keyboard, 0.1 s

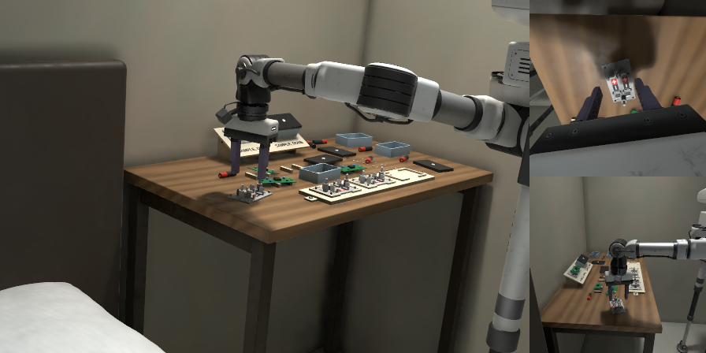R -1 417 1537, 2 100 1, -86 1 52, 58. Base. Camera 480, 2 27 96, 100 -9 0

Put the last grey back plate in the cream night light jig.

-
